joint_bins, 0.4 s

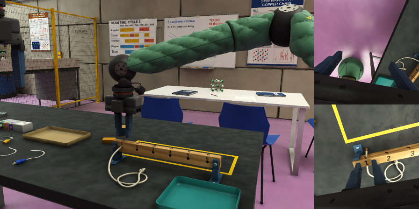R joints -43 127 32 92 117 -73 -65, 800 -525 949, 0 0 -100, -100 7 0, 24. L joints 114 7 -96 65 -67 98 -122, 866 -140 1145, 0 0 -100, 0 -100 0, 110. Torso joints 511. Camera 419 197 1202, 34 -92 -19, -94 -35 1

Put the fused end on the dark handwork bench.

128 124 126 125 126 127 122 64 128 128 128 128 128 128 128 255 128
